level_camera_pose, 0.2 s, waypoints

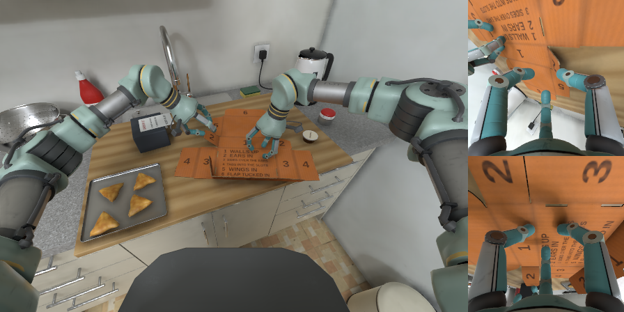R 96 474 477, -22 98 1, -52 -11 -85, 43, tips 0 -30 146, 26 15 146, -26 15 147. L -93 421 531, 57 80 19, -76 60 -27, 42, tips 0 28 147, 25 -15 146, -26 -15 147. Base. Head 0 47. Camera 526, 0 73 68, 100 0 0
R524619369478598501448489415043t500500500i500500500m500500500 L477605383557580519424560473042t500500500i500500500m500500500 B500500500 E500500

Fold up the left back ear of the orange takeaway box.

R524621369478597500449488415055t500494502i509508503m501500500 L484603384546587518419549467044t500502501 E499500
